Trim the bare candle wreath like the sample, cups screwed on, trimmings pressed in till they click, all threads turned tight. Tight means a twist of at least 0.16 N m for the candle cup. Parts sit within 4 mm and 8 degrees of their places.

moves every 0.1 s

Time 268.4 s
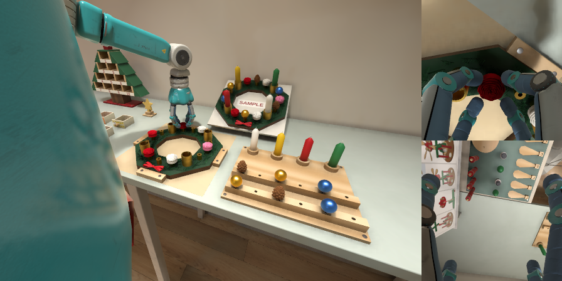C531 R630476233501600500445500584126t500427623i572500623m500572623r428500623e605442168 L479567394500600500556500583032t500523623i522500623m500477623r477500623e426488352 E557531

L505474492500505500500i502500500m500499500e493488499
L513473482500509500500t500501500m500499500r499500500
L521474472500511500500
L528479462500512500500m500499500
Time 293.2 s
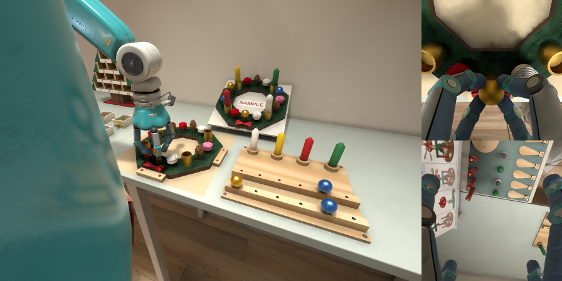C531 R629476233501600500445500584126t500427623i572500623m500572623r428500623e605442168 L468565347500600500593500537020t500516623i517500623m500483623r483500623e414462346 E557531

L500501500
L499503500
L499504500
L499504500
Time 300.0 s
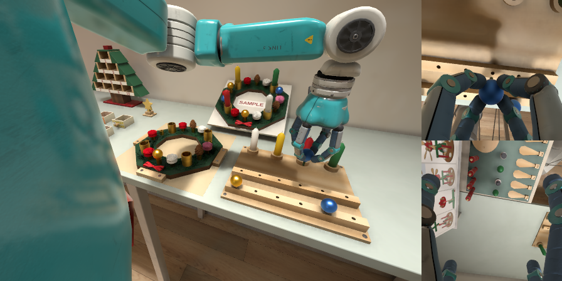C531 R629476233500600500445500584126t500427623i572500623m500572623r428500623e605442168 L552553328500600500586500550020t500516623i517500623m500483623r484500623e484503346 E557531

L458494533500495500500
L459495533500495500500
L459496532500495500500
L459497533500495500500
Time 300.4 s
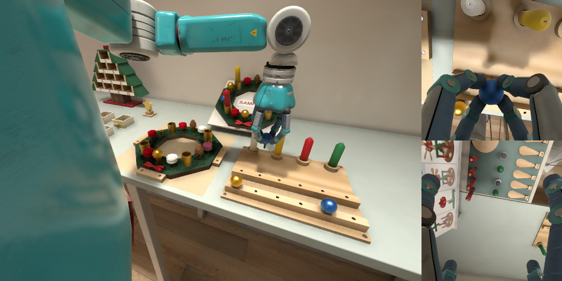C531 R630476233500600500445500584126t500427623i572500623m500572623r428500623e605442168 L534552343501600500582499557020t500516623i517500623m500483623r484500623e464499353 E557531

L458497533500495500500e457490505
L458498533500495501500
L459499533500495501500
L460499533500495500500
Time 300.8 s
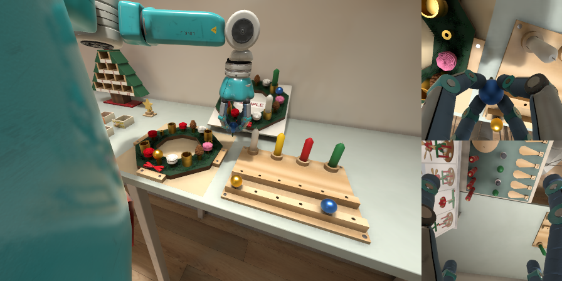C531 R630476233501600500445500584126t500427623i572500623m500572623r428500623e605442168 L516552358500600500578500563020t500516623i517500623m500483623r484500623e446494355 E557531

L464499529500495500500
L469500525500495500500
L476500519500496500500
L483500513500497500500
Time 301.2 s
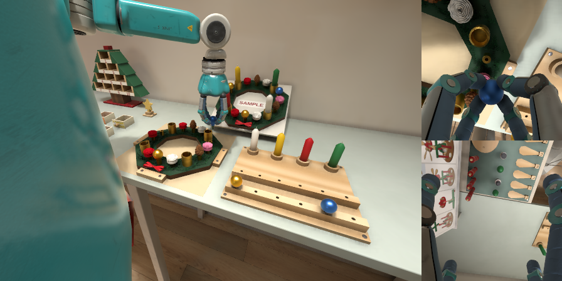C531 R629476233501600500445500584126t500427623i572500623m500572623r428500623e605442168 L504552368500600500573500568020t500516623i517500623m500483623r484500623e434487354 E557531

L492499506
hold
hold
L499509500
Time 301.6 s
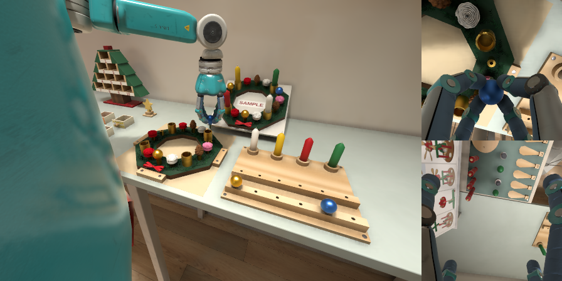C531 R629476233501600500445500584126t500427623i572500623m500572623r428500623e605442168 L503553369500600500573500568020t500516623i517500623m500483623r484500623e433486354 E557531

L499520500
L499525499
L500523499
L499516500
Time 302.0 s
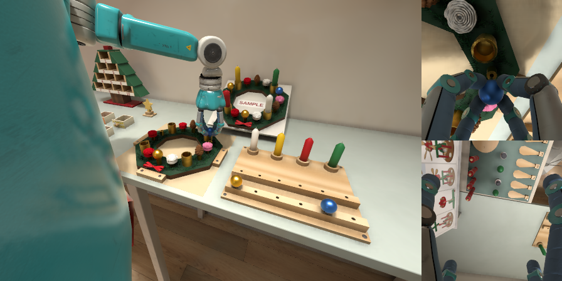C531 R630476233501600500445500584126t500427623i572500623m500572623r428500623e605442168 L503563369500600499573500568020t500516623i517500623m500483623r484500623e434492353 E557531

L500508500
L499503500
L499500499
hold
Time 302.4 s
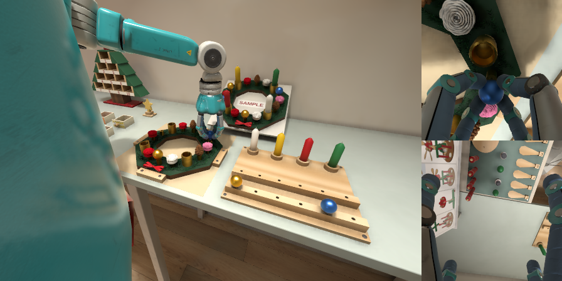C531 R629476233501600500445500584126t500427623i572500623m500572623r428500623e605442168 L503565369500600500573500568020t500516623i517500623m500483623r484500623e434493353 E557531

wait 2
L499500500
L499502500
L500503499
L500504499
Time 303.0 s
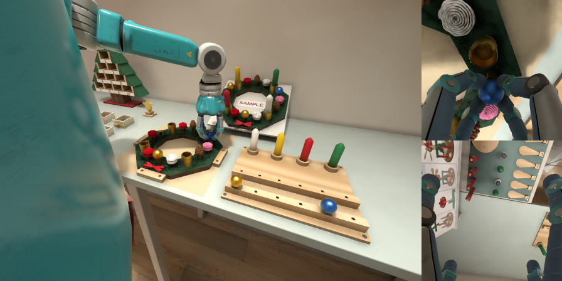C531 R629476233501600500445500584126t500427623i572500623m500572623r428500623e605442168 L503566369500600500573500568020t500516623i517500623m500483623r484500623e435494353 E557531

L499504500
L499503500
L499504499
L499505499
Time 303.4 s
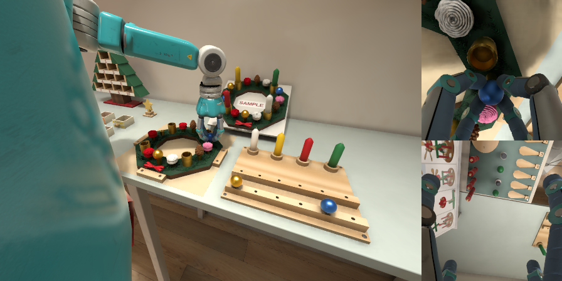C531 R629478235501600500444500583126t500427623i572500623m500572623r428500623e605444169 L502569370500600500572500569020t500516622i517500622m500483623r484500623e433496353 E557531

hold
L499504500
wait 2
L499502500t500494497i491500496m500509496r509500496
L499501500t500500501i499500500m500501500r501500500
L499500500t500501500i501500500m500499500r499500500
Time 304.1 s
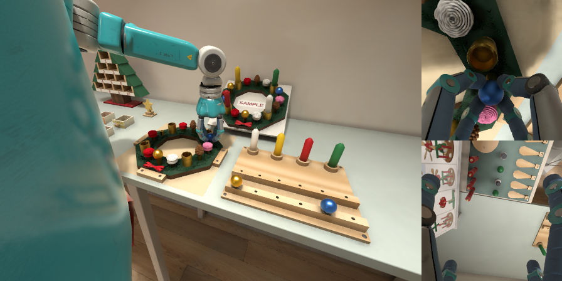C531 R629478235501600500444500583126t500427623i572500623m500572623r428500623e605444169 L501569370500600500572500569021t500517622i517500623m500482623r483500623e433496353 E557531

L499497500t500503500i502500500m500498500r498500500
L499493499t500504500i503500500m500497500r497500500
L500487499t500505500i505500500m500495500r494500500
L501478496500504500500t500504500
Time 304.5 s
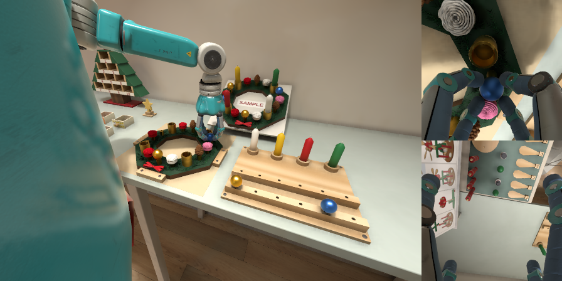C531 R629476233501600500445500584126t500427623i572500623m500572623r428500623e605442168 L503565369500600500573500568029t500521623i521500623m500479623r479500623e434493353 E557531

L502473491500508500500t500503500
L506472479500513500500i502500500
L510474466500518500500m500499500
L514479455500519500500
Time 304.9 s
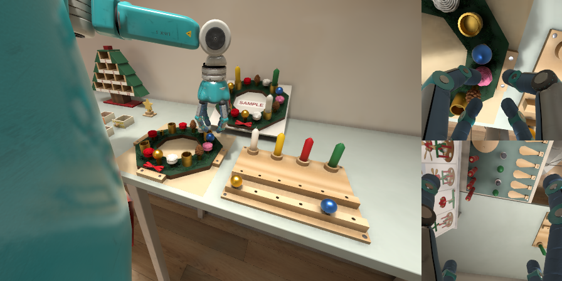C531 R629476233501600500445500584126t500427623i572500623m500572623r428500623e605442168 L506554360500600500585500553035t500524623i524500623m500476623r476500623e434488354 E557531

L516485447500519500500
L517490444500519500500
L516494445499519500500
L514497452499519500500
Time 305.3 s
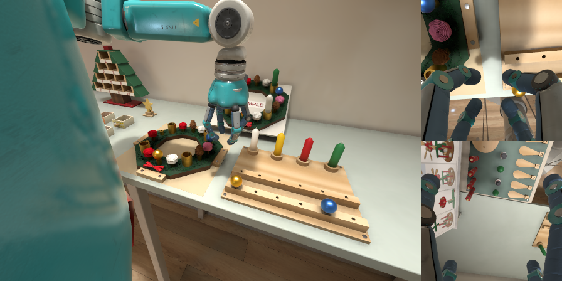C531 R629476233501600500445500584126t500427623i572500623m500572623r428500623e605442168 L513549336500600500596500526035t500524623i524500623m500475623r475500623e442492355 E557531

L511499461500519500500
L508500471500516500500
L506500480500512500500
L503500490499507500500
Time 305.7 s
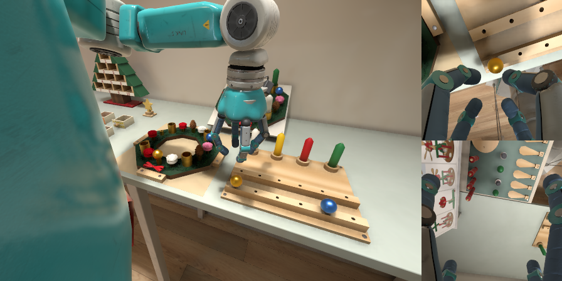C531 R629476233501600500445500584126t500427623i572500623m500572623r428500623e605442168 L517550323500600501600500503035t500524623i524500623m500475623r475500623e451497354 E557531

L500499497
hold
hold
L499508499
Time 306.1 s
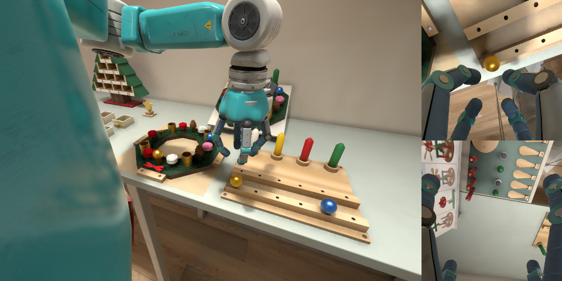C531 R630476233501600500445500584126t500427623i572500623m500572623r428500623e605442168 L517550322500600500600500500035t500524623i524500623m500475623r475500623e452498354 E557531

L499517499
L499525499
L499529500
L500527500
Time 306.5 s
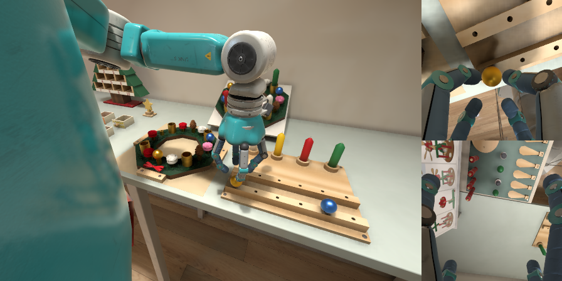C531 R629476233501600500445500584126t500427623i572500623m500572623r428500623e605442168 L517562322500600499600500500035t500524623i524500623m500475623r475500623e451503352 E557531

L499522499
L499515499
L499509500
hold
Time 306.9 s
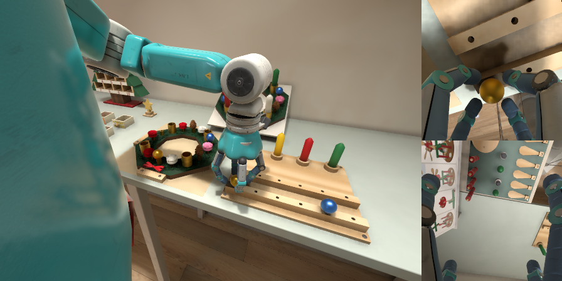C531 R629476233501600500445500584126t500427623i572500623m500572623r428500623e605442168 L517568322500600499600500500035t500524623i524500623m500475623r475500623e450506351 E557531

hold
hold
L500499499501501500500t500495500i496500500m500505500r505500500
L500499499501502500500
L499498499500503500500t500495500i496500500m500505500r506500500
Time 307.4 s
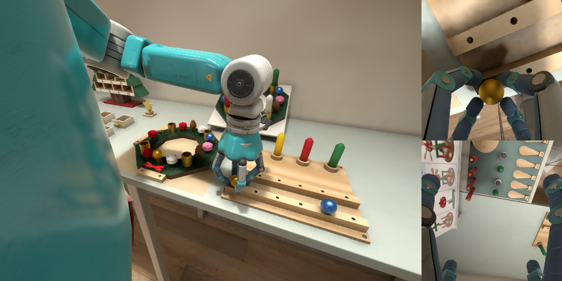C531 R630476233501600500445500584126t500427623i572500623m500572623r428500623e605442168 L517568322500600500600500499029t500521623i522500623m500478623r478500623e451507351 E557531

L499498500500503500500t500495500i496500500m500505500r506500500
L499499500500503500500t500495500i496500500m500505500r506500500
L500498500500503500500t500499500i496500500m500501500r506500500
L499493500t500498499i499500499m500503498r503500498
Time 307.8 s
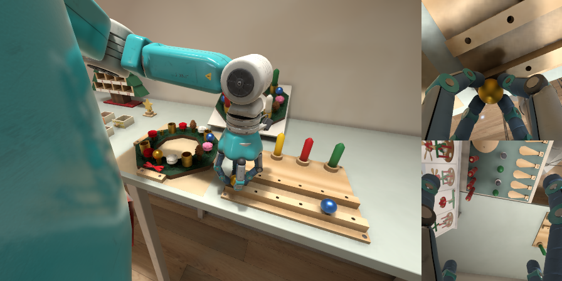C531 R629476233501600500445500584126t500427623i572500623m500572623r428500623e605442168 L517568322500600500600500494023t500518624i519500623m500481624r483500624e451506351 E557531

L499487500t500493497i492500496m500510495r510500495
L500479500t500488494i485500493m500517492r516500491
L498473501t500486493i482500491m500519490r519500490
L488474512
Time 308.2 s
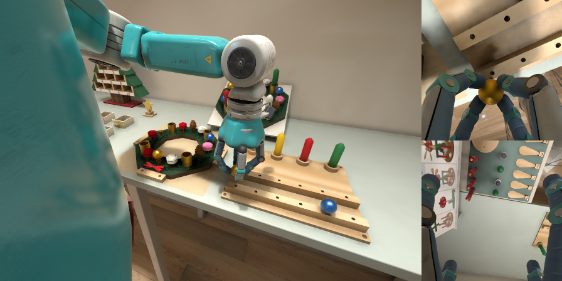C531 R630476233501600500445500584126t500427623i572500623m500572623r428500623e605442168 L517560322500600500600500494020t500516623i518500622m500483623r484500623e451502353 E557531

L477479525t500488494
L467486535m500518491
L462490542500499500500
L460493544
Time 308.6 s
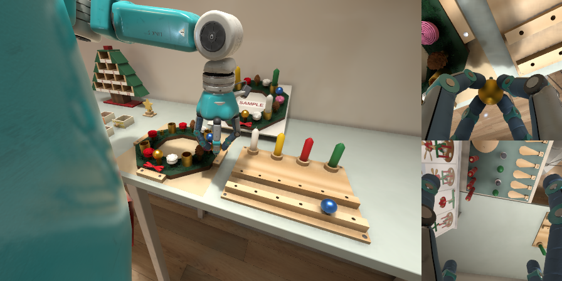C531 R628477233501600500445500583126t500427623i572500623m500572623r428500623e604443167 L502554336500600500600500495020t500516623i518500622m500483623r484500623e433488353 E557531

L460495544
L460496544
L460497544500499500500
L460497545
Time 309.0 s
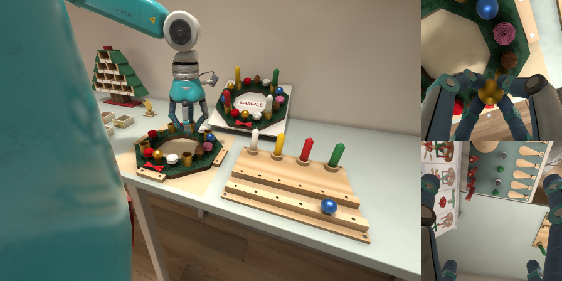C531 R629476233501600500445500584126t500427623i572500623m500572623r428500623e605442168 L487552357500600500600500496020t500516623i518500622m500483623r484500623e421470350 E557531

L460498544
L461499543
L462499541500499500500
L466499536
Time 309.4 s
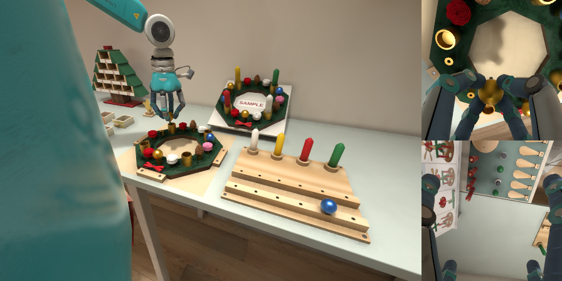C531 R629476233501600500445500584126t500427623i572500623m500572623r428500623e605442168 L472552374500600500600500496020t500516623i518500622m500483623r484500623e416459347 E557531

L472500530501499500500
L480500522
L487500514
L493500507
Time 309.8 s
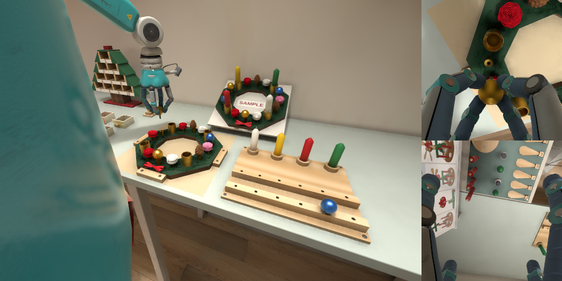C531 R629476233501600500445500584126t500427623i572500623m500572623r428500623e605442168 L461553387500600500600500498020t500516623i518500622m500483623r484500623e416459347 E557531

hold
hold
hold
L500509499
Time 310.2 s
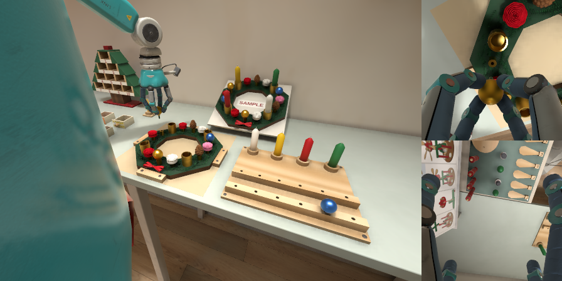C531 R629476233501600500445500584126t500427623i572500623m500572623r428500623e605442168 L461553388500600501600500498020t500516623i518500622m500483623r484500623e416459347 E557531

L501520499
L500524499
L500522499
L500515500
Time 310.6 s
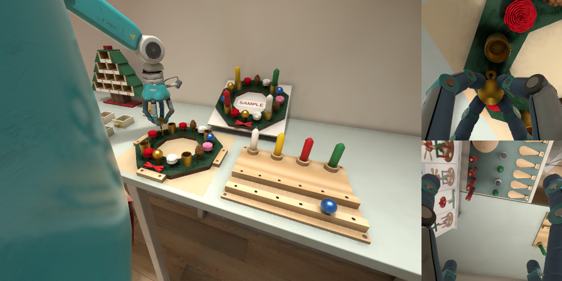C531 R628477233501600500445500583126t500427623i572500623m500572623r428500623e604443167 L459564386500600500600500498020t500516623i518500622m500483623r484500623e414468347 E557531

L499508500
L499503499
hold
hold
L500499500
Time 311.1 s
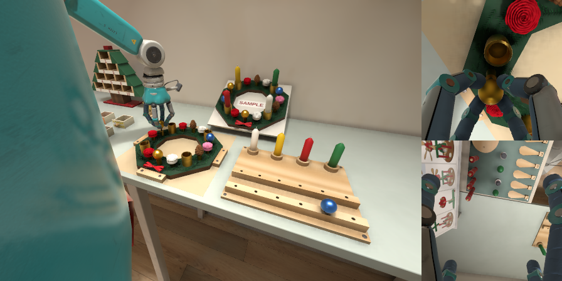C531 R630476233501600500445500584126t500427623i572500623m500572623r428500623e605442168 L461565387500600501600500498020t500516623i518500622m500483623r484500623e416469348 E557531

L500501500
L499502500
L499503500
L499503500
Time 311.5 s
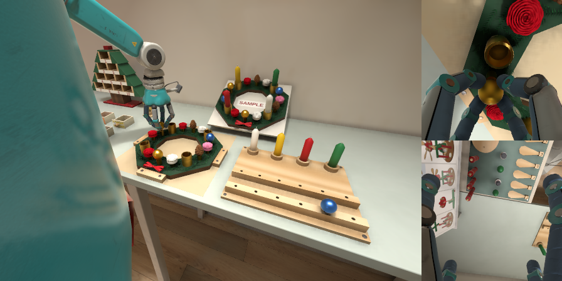C531 R629476233501600500445500584126t500427623i572500623m500572623r428500623e605442168 L461567388500600501600500498020t500516623i518500622m500483623r484500623e416471348 E557531

L500503500
L500504499
L500504499
L499505499
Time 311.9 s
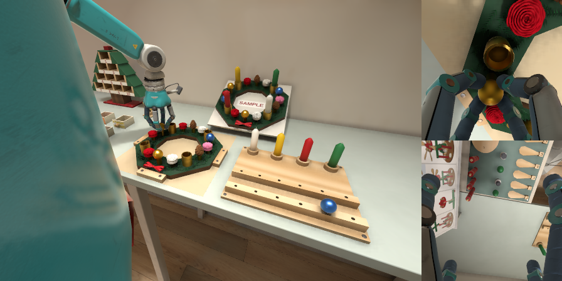C531 R629478235501600500444500583126t500427623i572500623m500572623r428500623e605444169 L459569388500600501600500499020t500516623i518500622m500483623r484500623e415473348 E557531

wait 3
L499502500t500493497i491500497m500509497r509500496
L499501500t500499500i499500500m500501500r501500500
L499500500t500502500i501500500m500499500r499500500
L499498500t500503500i503500500m500498500r498500500
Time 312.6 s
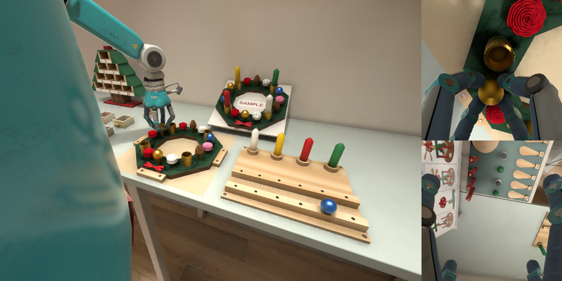C531 R629476233501600500445500584126t500427623i572500623m500572623r428500623e605443168 L461568388500600501600500498024t500518623i519500623m500481623r482500624e416472349 E557531

L499493499t500504499i504500499m500497499r497500499
L501487499t500506500i506500500m500494500r493500500
L504481496i504500501m500496500r494500500
L509477492i502500501m500497500
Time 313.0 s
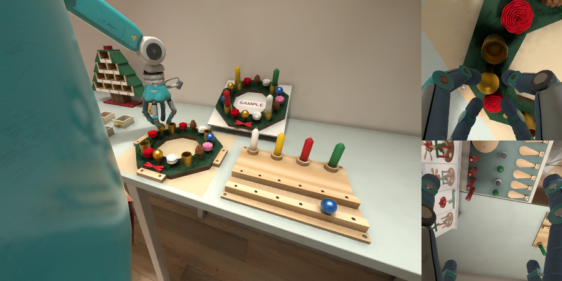C531 R629476233501600500445500584126t500427623i572500623m500572623r428500623e605442168 L462562386500600501600500498034t500524623i524500623m500476623r476500623e416468348 E557531

L520477483
L530480475m500499500
L537484469
L542487465499499500500
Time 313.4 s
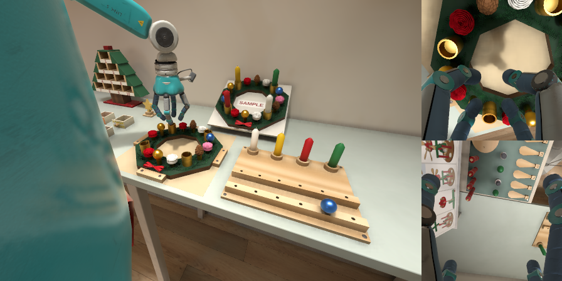C531 R629476233501600500445500584126t500427623i572500623m500572623r428500623e605442168 L476554375500600501600500498036t500525623i524500623m500476623r475500623e417465349 E557531

L545490463
L545492462
L545493462
L545494462
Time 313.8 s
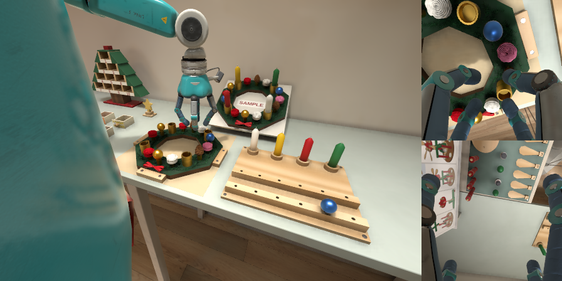C531 R629476233501600500445500584126t500427623i572500623m500572623r428500623e605442168 L496551358500600500600500498036t500525623i524500623m500476623r475500623e425475352 E557531

L545495462
L545496462e540527509
L545496462500499499500e545526506
L545496462
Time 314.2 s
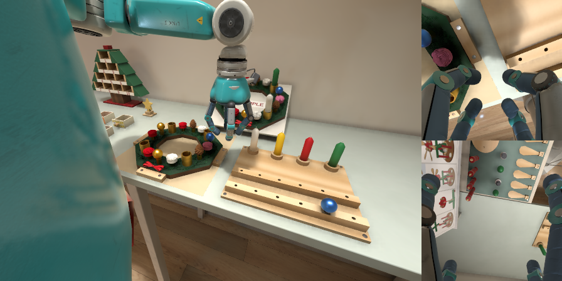C531 R630476233501600500445500584126t500427623i572500623m500572623r428500623e605442168 L516549341500600500600500499036t500525623i524500623m500476623r475500623e442488356 E557531

L545498461
L545498462
L544498462
L544498462
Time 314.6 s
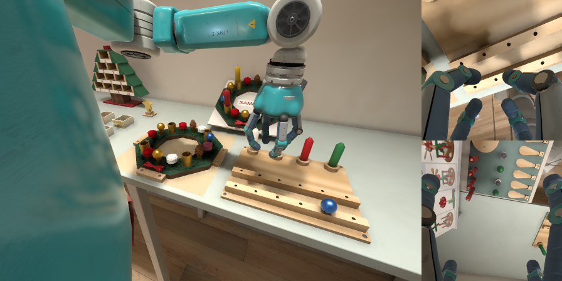C531 R629476233501600500445500584126t500427623i572500623m500572623r428500623e605442168 L535549324500600500600500499036t500525623i524500623m500476623r475500623e465498353 E557531

L544499462
L542499464500499500500
L537500469
L529500475
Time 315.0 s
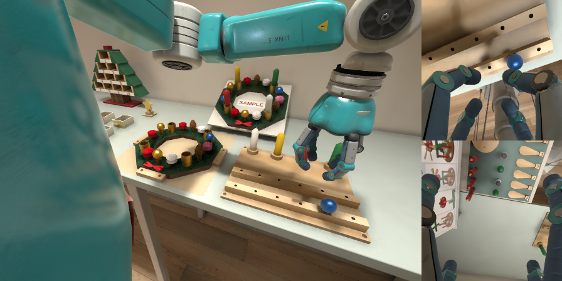C531 R630476233501600500445500584126t500427623i572500623m500572623r428500623e605442168 L553549310500600500600500500036t500525623i524500623m500476623r475500623e487502345 E557531

L521499481
L515499486
L507499493
hold
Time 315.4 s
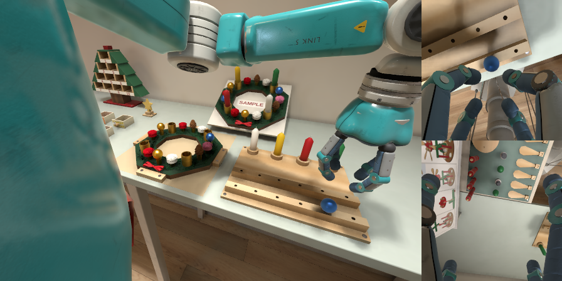C531 R630476233501600500445500584126t500427623i572500623m500572623r428500623e605442168 L558549305500600500600500500036t500525623i524500623m500476623r475500623e495503340 E557531

L499499500
hold
L499500499
L499507499
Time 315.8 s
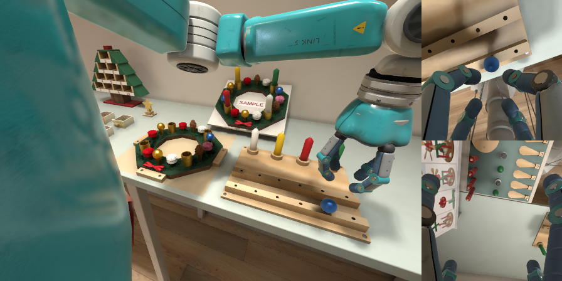C531 R630476233501600500445500584126t500427623i572500623m500572623r428500623e605442168 L558550305500600500600500500036t500525623i524500623m500476623r475500623e495503340 E557531

L499516500
L499524500
L499528500
L498527499
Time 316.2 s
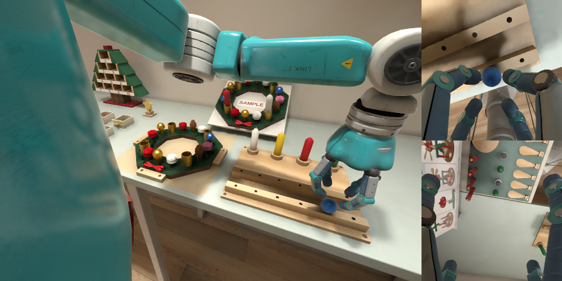C531 R630476233501600500445500584126t500427623i572500623m500572623r428500623e605442168 L558561305500600500600500500036t500525623i524500623m500476623r475500623e494507339 E557531

L499523499
L499515499
L499508500
L499503500
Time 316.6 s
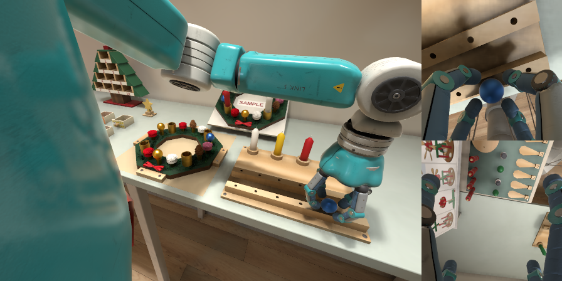C531 R629476233501600500445500584126t500427623i572500623m500572623r428500623e605442168 L558568305500600500600500500036t500525623i524500623m500476623r475500623e493510337 E557531

hold
hold
L499498499500499500500t500495500i495500500m500504500r505500500
L499498499500498500500
L499499499500497500500t500495500i495500500m500504500r506500500
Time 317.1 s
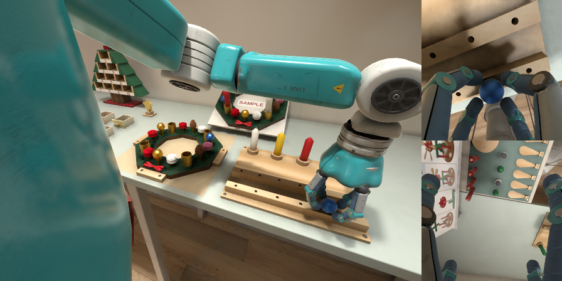C531 R629476233501600500445500584126t500427623i572500623m500572623r428500623e605442168 L558568305500600500600500502030t500521623i521500623m500478623r478500623e493510337 E557531

L500499500500497500500t500495500i495500500m500504500r506500500
L500499500500497500500t500495500i495500500m500504500r506500500
L499497499500497500500t500495500i494500500m500504500r504500500
L499493499t500497499i495500498m500504499r505500498
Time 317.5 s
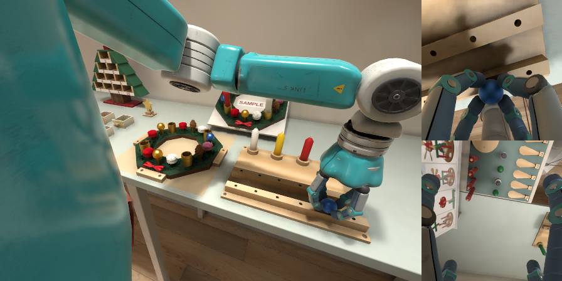C531 R630476233501600500445500584126t500427623i572500623m500572623r428500623e605442168 L558568305500600500600500506023t500517624i518500624m500480624r482500624e493511337 E557531

L499487500t500492496i488500494m500511495r512500494
L499479500t500488493i482500490m500517491r519500490
L497473501t500487493i481500489m500518490r520500489
L485475509500498500500t500488493i482500490m500517491e487494511
